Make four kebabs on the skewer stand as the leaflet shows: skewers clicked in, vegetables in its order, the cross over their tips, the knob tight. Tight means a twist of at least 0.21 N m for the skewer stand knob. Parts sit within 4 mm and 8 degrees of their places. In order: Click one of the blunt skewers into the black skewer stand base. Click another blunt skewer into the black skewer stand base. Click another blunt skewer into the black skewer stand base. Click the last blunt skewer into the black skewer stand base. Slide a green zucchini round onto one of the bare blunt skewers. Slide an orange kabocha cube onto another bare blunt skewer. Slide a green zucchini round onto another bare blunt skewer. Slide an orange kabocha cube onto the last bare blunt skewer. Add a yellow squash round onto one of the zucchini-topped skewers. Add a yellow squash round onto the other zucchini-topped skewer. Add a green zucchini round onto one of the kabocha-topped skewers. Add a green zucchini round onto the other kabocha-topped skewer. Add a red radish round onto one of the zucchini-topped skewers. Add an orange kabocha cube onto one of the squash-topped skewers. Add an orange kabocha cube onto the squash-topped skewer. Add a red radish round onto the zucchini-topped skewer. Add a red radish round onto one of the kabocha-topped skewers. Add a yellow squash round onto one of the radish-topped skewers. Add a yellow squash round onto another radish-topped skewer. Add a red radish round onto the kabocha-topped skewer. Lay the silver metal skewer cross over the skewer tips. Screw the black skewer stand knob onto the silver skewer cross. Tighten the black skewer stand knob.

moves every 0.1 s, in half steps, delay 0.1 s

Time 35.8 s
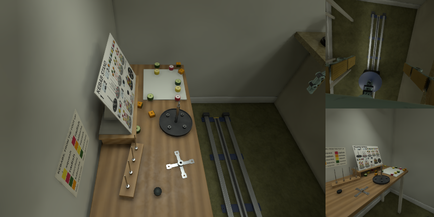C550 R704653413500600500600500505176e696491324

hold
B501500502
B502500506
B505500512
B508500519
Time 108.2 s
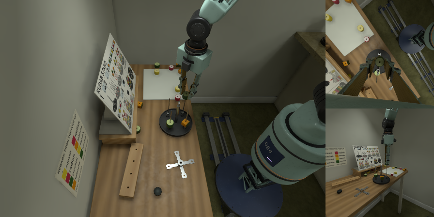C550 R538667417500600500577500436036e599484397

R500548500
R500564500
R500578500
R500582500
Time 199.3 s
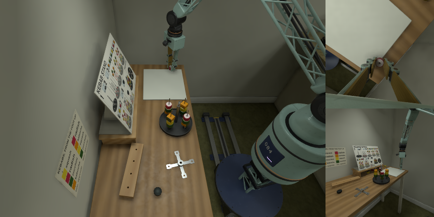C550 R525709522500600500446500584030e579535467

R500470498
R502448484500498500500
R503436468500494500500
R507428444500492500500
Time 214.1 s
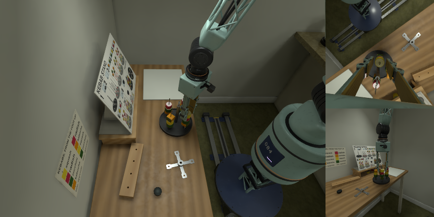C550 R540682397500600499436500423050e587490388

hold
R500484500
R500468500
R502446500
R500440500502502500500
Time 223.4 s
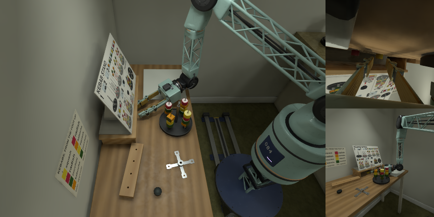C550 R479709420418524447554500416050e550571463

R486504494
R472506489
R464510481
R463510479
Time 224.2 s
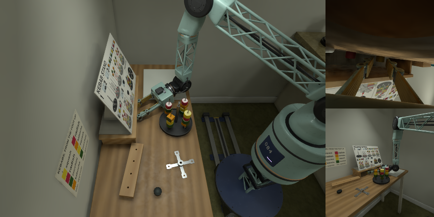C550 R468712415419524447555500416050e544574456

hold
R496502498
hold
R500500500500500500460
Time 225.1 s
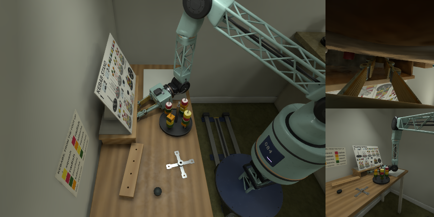C550 R467713414418524447554500416034e542575454

hold
hold
R512496508
R524494515
R537488523
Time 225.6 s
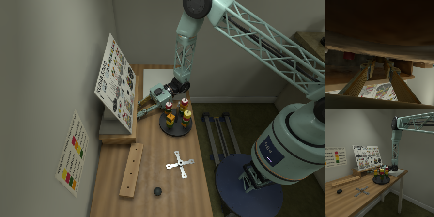C550 R467713414419524447554500416033e543574455

R543488525
R547486529
R547486531
R545488529
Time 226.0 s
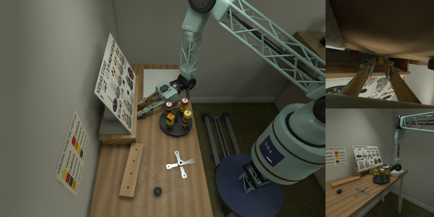C550 R475710419418524448554501416033e548572461

R545488529
R545488529
R545482527498496500500
R539468523500488500500
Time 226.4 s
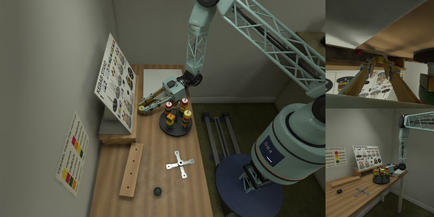C550 R485707425418524448554500416033e556569469

R532450515500478500500
R532430511500468498500
R536418509500464498500
R540412503500460500500
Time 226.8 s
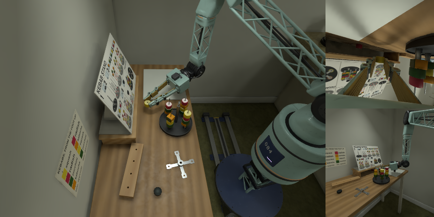C550 R493699429423524440561500421033e565560474

R540410497498460500500
R542410491498460500500
R544412485498460502500
R543416477498460502500
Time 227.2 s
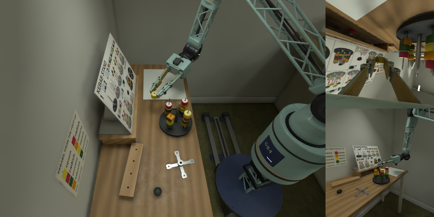C550 R501681430442525423580500440033e574544472

R543422473496460500500
R545442471496464500500
R541468469496470502500
R533504473496474502500
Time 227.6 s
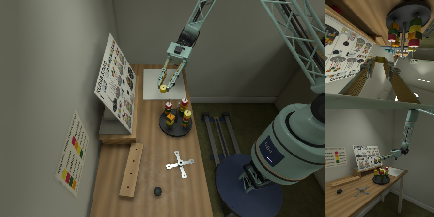C550 R512663425466526410594500465033e577534466

R525530477496476500500
R516538486496480498500
R508530494498486500500
R504518498
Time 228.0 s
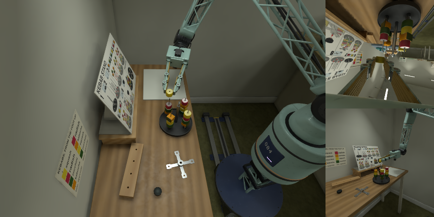C550 R518666420481524405598500480033e572540466

R500506500502498500500
hold
hold
R500510500
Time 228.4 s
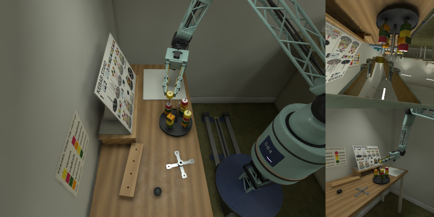C550 R518669420484524404599500484033e570542466

R500522500
R500530500
R500534500
R500540500
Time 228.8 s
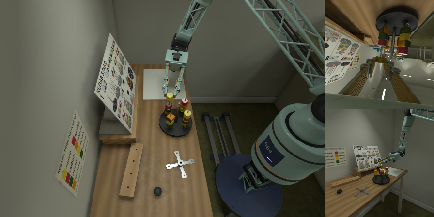C550 R518672420484524404599500484033e569546467

R500544500
R500540500
R500528500502500500517
R500514500
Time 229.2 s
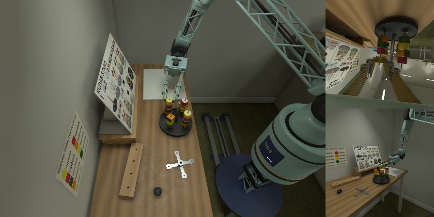C550 R518680420484523404599500484033e566553470

hold
hold
hold
hold
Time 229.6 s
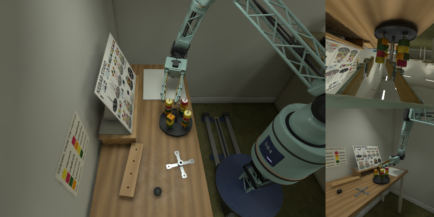C550 R518683420484524404599500484050e565554470

R502496516
R505494530500502500500
R507490544500508500500
R507490548498518500500
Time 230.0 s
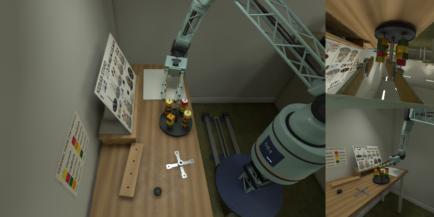C550 R519682423484524404599500483050e567553472

R503494552498528500500
R495502554500534500500
R483512550502538500500
R473520545500540500497
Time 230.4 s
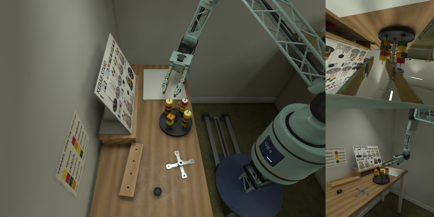C550 R519681432470523407595500469050e576551479

R465530533500540500500
R458536521502540500500
R456538509502540500500
R456538505502542500500
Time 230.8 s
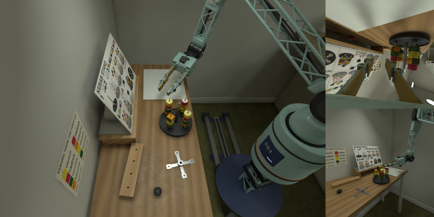C550 R512687441443523421581500442047e580553484

R454538503502542498500
R454538499502542498500
R454536495502542500500
R454536493502542500500
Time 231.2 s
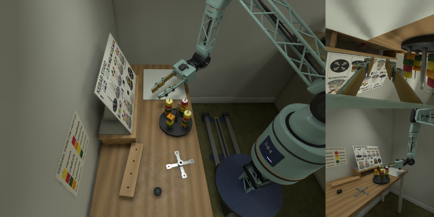C550 R502695442423523440561499421047e576558483

R452534493502540500500
R450534493500540498500
R448530493500542498500
R448526493502542500500
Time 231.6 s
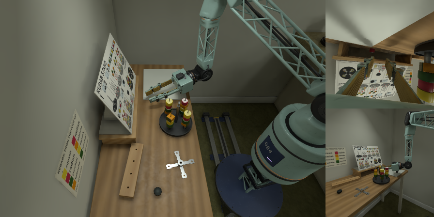C550 R492702441410524464537499407047e564564476

R452522495502538500500
R452518497502534500500
R450514495500522502500
R444514493
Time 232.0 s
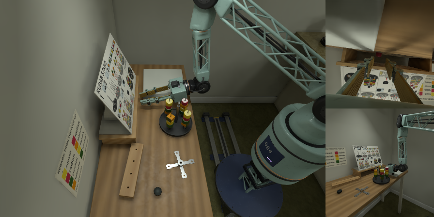C550 R483706440404524485516499401047e549569461

R452512495
R464508493
R482502494
hold
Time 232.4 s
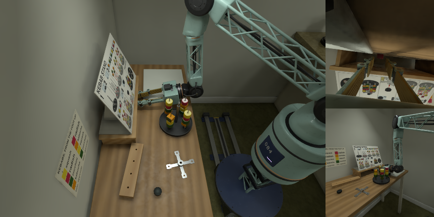C550 R473709440403523491509499400047e543572454

R500498500
hold
hold
hold
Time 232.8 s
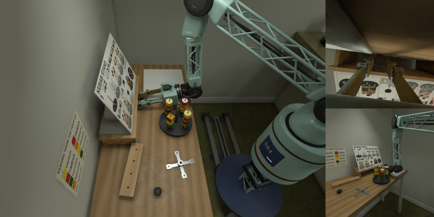C550 R472709439403523491509499400047e543572453

R490502498
R478504499
R470508497
R468508497
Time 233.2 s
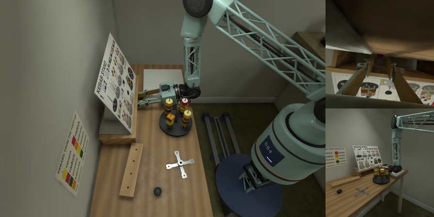C550 R469710439403523491509500400047e542572452

R468508497
R470508499
R476506499
R480504498
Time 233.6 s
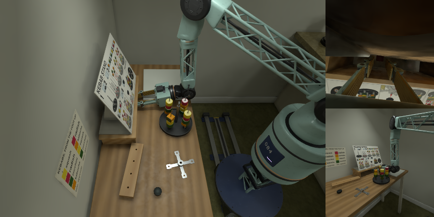C550 R462712438403523491509499400047e539574449

R484504498
R486504498
R490502498
hold
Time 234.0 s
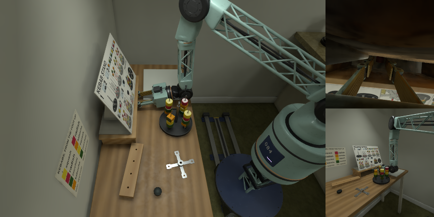C550 R459713438403523491509499400047e538575447

hold
R502500500502500498460
R500500500502500500460
R500500500500500500460
